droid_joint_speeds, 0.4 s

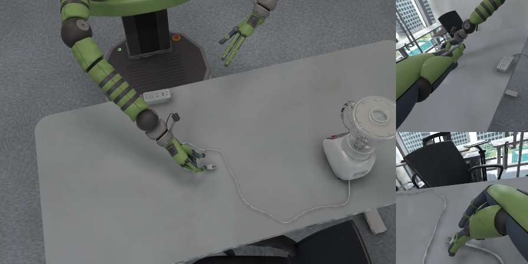R joints 11 85 32 54 -39 2 29, 883 35 793, 11 70 -71, 99 -8 8, 18, tips 17 17 147, 15 68 143, 6 33 81. L joints 15 23 -11 125 -113 -39 57, 508 270 920, -4 -32 -95, -74 64 -18, 31, tips 63 -122 85, 27 -162 112, 4 -174 119. Torso joints 484. Camera 1516 -144 2149, -48 12 -87, 26 97 -1

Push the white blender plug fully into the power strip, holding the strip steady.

[-0.11, 0.18, -0.07, -0.28, 0.08, 0.07, 0.07, 0.85, 0.000, 0.000, 0.000, 0.000, 0.000, 0.000, -0.001, 0.000, 0.003, 0.00, 0.00, 0.00, 0.00, 0.00, 0.00, 0.00, 0.73, 0.000, 0.000, 0.000, 0.000, 0.000, 0.000, 0.000, 0.000, 0.000, 0.000]
